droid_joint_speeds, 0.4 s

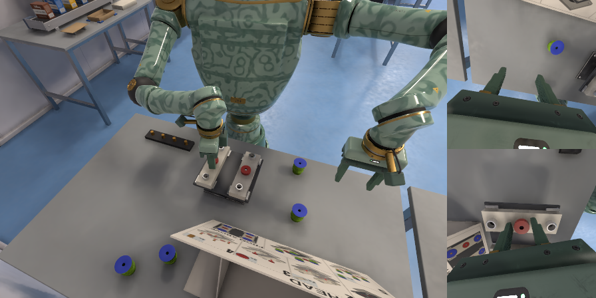R joints 64 10 -63 94 111 -140 -154, 448 -18 109, 1 0 -100, -99 -14 -1, 38. L joints 113 61 -115 99 124 -94 56, 480 360 167, 1 1 -100, -13 -99 -1, 62. Torso joints 352. Base. Camera 855 129 655, -63 -17 -76, -24 97 -3

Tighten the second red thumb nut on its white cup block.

[-0.05, -0.03, 0.07, 0.00, 0.01, -0.09, -0.31, 0.66, 0.00, 0.00, 0.00, 0.00, 0.00, 0.00, 0.00, 0.43, -0.001, 0.000, 0.000, 0.000]
